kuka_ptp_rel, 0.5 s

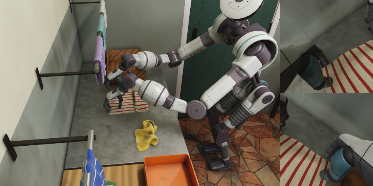R joints 74 14 -35 77 18 -77 29, 928 -87 843, 0 0 -100, 100 0 0, 43, tips 21 26 153, 30 89 154, 6 89 154. L joints 75 17 -35 76 21 -77 29, 929 128 836, -2 0 -100, -100 -1 2, 42, tips 21 -26 153, 30 -89 154, 6 -89 154. Torso joints 437. Base. Camera 867 1406 1913, -7 -79 -60, -100 10 -1

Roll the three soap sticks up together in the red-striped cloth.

R: PTP_REL {A1 0.02, A2 -0.20, A3 -0.03, A4 -0.98, A5 -0.04, A6 0.78, A7 -0.20}
L: PTP_REL {A1 0.07, A2 -0.32, A3 -0.11, A4 -0.89, A5 -0.16, A6 0.59, A7 -0.12}
